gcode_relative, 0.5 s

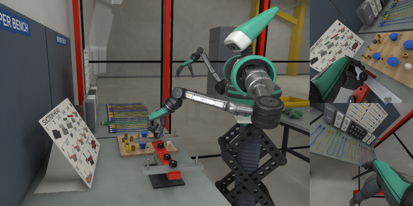R 377 -481 304, 0 0 -100, 100 0 0, 96, tips 15 -12 123, 21 106 124, 4 106 125, -13 107 122, -28 104 102. L 451 369 114, 1 0 -100, -99 12 -1, 3, tips 2 -35 124, 28 -61 126, 7 -45 74, -10 -41 66, -21 -40 60. Base. Camera 279 1348 463, 18 -96 -20, -98 -18 1

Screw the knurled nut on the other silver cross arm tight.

T2 G91 G1 X0.0 Y0.0 Z0.0 A0.0 B0.0 C0.0 S14.1
T2 M100 (thumb) -4.1 19.9 2.0
T2 M100 (index) 1.8 -18.6 3.2
